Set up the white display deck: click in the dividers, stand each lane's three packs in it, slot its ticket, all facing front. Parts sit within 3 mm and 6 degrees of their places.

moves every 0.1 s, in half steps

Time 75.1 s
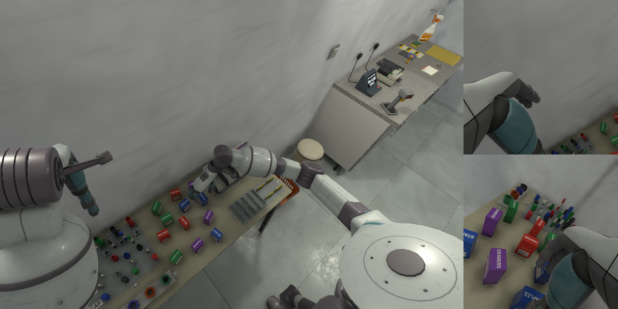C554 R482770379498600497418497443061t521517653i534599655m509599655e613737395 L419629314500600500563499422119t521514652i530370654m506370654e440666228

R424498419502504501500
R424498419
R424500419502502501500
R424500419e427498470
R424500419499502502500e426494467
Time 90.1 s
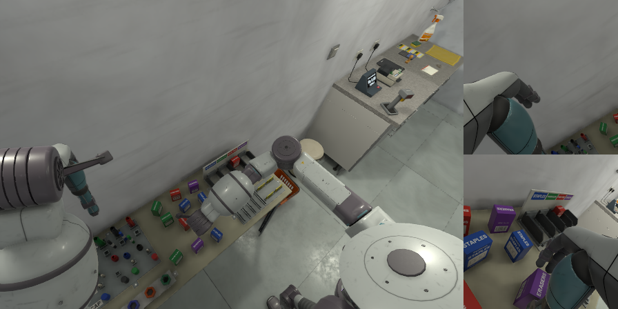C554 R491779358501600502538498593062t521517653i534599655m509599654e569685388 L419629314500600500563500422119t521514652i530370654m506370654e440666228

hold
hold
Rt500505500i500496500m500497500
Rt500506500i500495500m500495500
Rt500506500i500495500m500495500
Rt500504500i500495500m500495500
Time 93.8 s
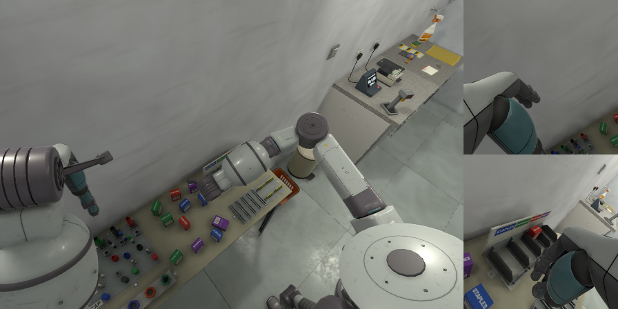C554 R503755382501600502549498587001t521546653i534568655m509568655e587660396 L419629314500600500563500422119t521514652i530370654m506370654e440666228

R500506481500484500500t500490500i500511500m500512500
R499508471500476500500t500489500i500512500m500512500
R499510464500468500500t500488500i500512500m500511500
R500512460500464500500t500488500i500512500m500511500
R500514455500462500500t500488500i500511500m500511500e501490498
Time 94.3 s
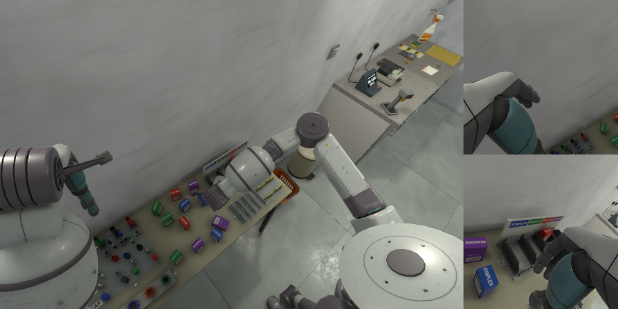C554 R503758375501600502527498596035t521530653i534586655m509586655e587659396 L419629314500600500563500422119t521514652i530370654m506370654e440666228

R498514454500460500500t500488500i500511500m500511500e501488498
R498512454500460500500t500490500i500510500m500510500e503490499
R500514455499460502500e503494499
R500512455499462502500
R500514455498462499500
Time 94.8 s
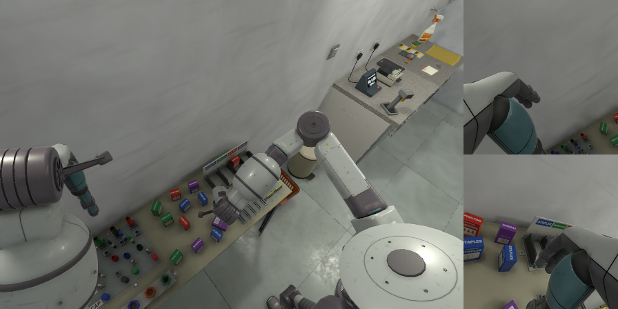C554 R503761363500600503491497600061t521517653i534599655m509599655e587657396 L419629314500600500563499422119t521514652i530370654m506370654e440666228

R500512455500460500500
R500514455499460502500
R500514455499460502500e503496499
R500514455498460499500e499492497
R500512455500462500500
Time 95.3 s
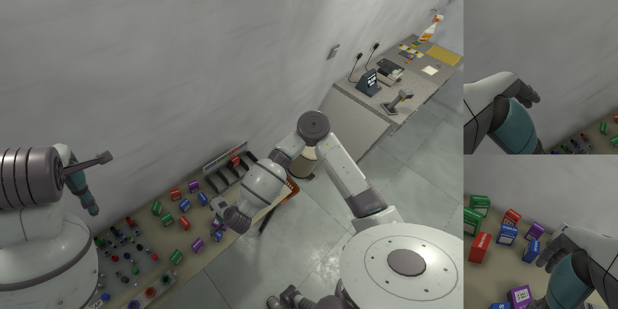C554 R503765351500600503456497590061t521517653i534599655m509599655e587656395 L419629314500600500563500422119t521514652i530370654m506370654e440666228

R500516455499462502500
R499512457499460502500
R500516460497462501500e503502502
R500516462497466501500e498500496
R499518468500474500500e496508500
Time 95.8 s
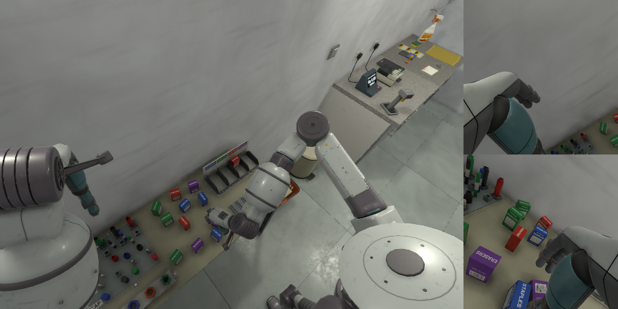C554 R503769340499600502430497571061t521517653i534599655m509599655e587657396 L419629314500600500563499422119t521514652i530370654m506370654e440667228

R498518477500480500500e496512500
R501520487
R499504497499496502500
hold
hold
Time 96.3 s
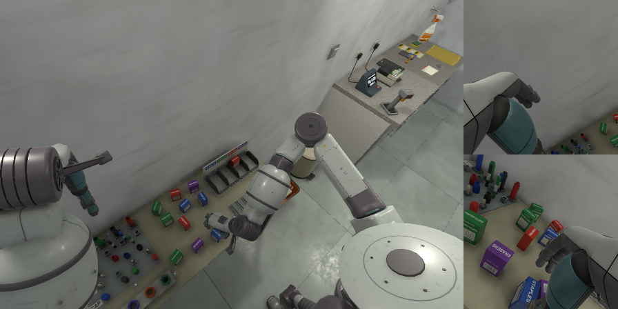C554 R502772336498600502422497562061t521517653i534599655m509599655e586658396 L419629314500600500563500422119t521514652i530370654m506370654e440666228

hold
hold
hold
hold
hold
R498514499
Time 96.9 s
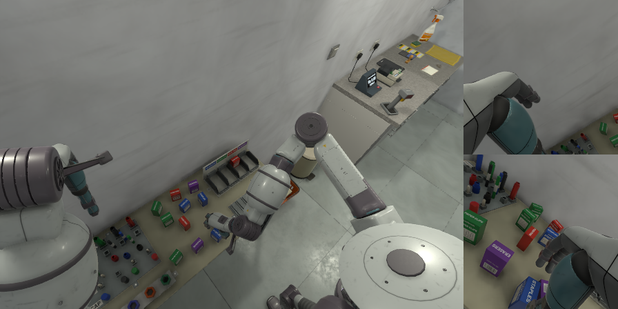C554 R502772336498600502422497562061t521517653i534599655m509599655e586659396 L419629314500600500563500422119t521514652i530370654m506370654e440666228

R497528498
R498538499e488526500
R498536499e490524501
R498532499e493522503
R500528500e494522501
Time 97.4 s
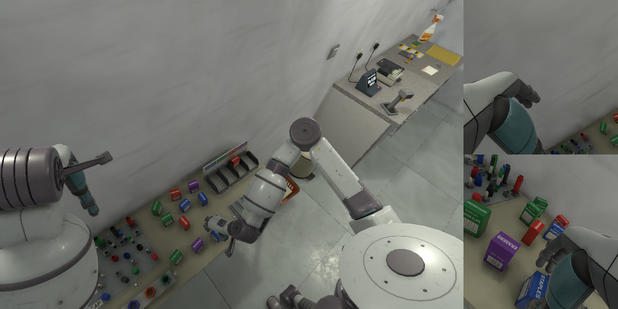C554 R502780336498600502422497562061t521517653i534599655m509599655e584665396 L419630314500600500563499422119t521514652i530370654m506370654e440666228

R500516500e497510501
hold
hold
hold
Rt500504500i500498500m500498500
Rt500507500i500495500m500495500
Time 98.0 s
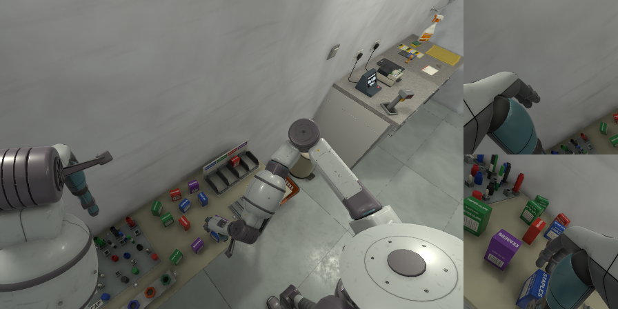C554 R502782336498600502422497562059t521519653i534598655m509598655e583667396 L419629314500600500563500422119t521514652i530370654m506370654e440666228

Rm500495500
Rt500505500i500495500m500495500
Rt500504500i500494500m500495500
Rt500499500i500494500m500495500
Rt500501500i500499500m500499500
